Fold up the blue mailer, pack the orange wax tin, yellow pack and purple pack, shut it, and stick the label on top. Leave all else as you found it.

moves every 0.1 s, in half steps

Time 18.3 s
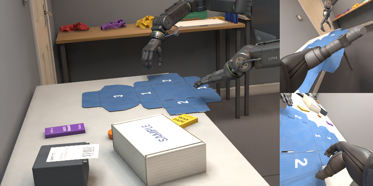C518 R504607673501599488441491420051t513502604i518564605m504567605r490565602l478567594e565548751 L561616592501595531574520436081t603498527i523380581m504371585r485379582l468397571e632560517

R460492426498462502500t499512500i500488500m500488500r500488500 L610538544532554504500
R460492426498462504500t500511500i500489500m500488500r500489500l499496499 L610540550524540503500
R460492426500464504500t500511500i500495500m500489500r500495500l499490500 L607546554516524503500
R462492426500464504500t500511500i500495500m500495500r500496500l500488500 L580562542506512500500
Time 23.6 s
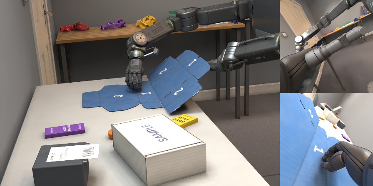C518 R488620637503599489482490402007t513530604i518549605m504549605r490550602l477551592e545565710 L565610610511589544549533420081t603498527i523380581m504371585r485378581l466395570e617557519

L588502418498504500500
L561464407492500502500l501500500
L523434403486498505500l500501501
L493412400482496507500
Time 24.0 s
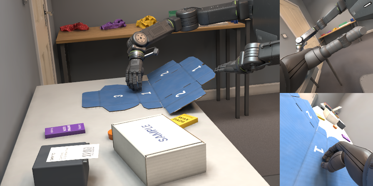C518 R488620637503599489482490402007t512530604i518549605m504549605r490550602l477551592e545565710 L576608598510590542548533418081t603498527i523380581m504371585r485378581l468395570e639557517

R500522502 L479408401480494509500l500502502e566502509
R502498500 L465414406482492507500l500501501e536502506
R506470500500502502500 L448428417482490507500
R528450501499518512500t498490502e507442558 L415452436484486503500
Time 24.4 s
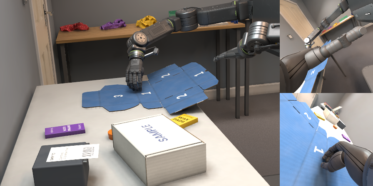C518 R488619637503599490482491402012t511525605i518549605m504549605r490550602l477551592e545564711 L571593580504595532550526417081t603498527i523380581m504371585r485378581l468397572e647557518

R556438505499534522500t500497501e518396583 L394474456484484501500
R576444506497542526500t502506499e522374575 L391488474488482501500
R576456506495540524500t502508498e524370543 L401496483490484501500
R572464502495534520500e523394521 L409500485492484502500
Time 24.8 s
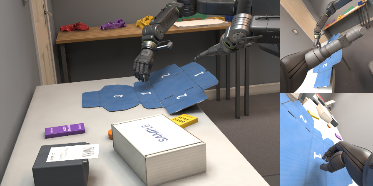C518 R497610637487599491464487408011t512526605i518549605m504549605r490550602l477551592e548545722 L554590573501597525557520420081t603498527i523380581m504371585r485378581l468397571e634554517

R576472500497530522500t501504499 L401502483490484501500
R580472502496530532500 L387502480490480501500
R578474508498526546500 L373500479488480501500e399474519
R575474512497518558500 L365500479486478501500e388470528
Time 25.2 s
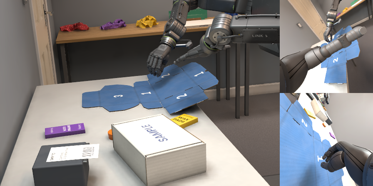C518 R509606638470595494452479415007t512529604i518549605m504549605r490550602l477551592e551543730 L536590569499598520564516425081t603498527i523380581m504371585r485378581l468397571e620551519

R575480512501512564500 L361500477486478501500
R577486512503508566500 L359502475486476501500
R571498512503506562500 L359500475486476501500
R560512509503504552500 L359502477486476501500e387486562
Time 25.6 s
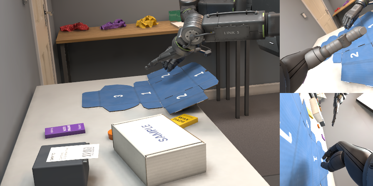C518 R520603640438578497458463417007t512530604i518549605m504549605r490550602l477551592e552554733 L513591564498599513573510432081t603498527i523380581m504371585r485378581l468397571e602547525

R542538508502502536500 L382526488488480501500e403498559
R524562505 L420566502e428518546
R510574503 L455604514e450542531
R504572500 L477626521e467554522
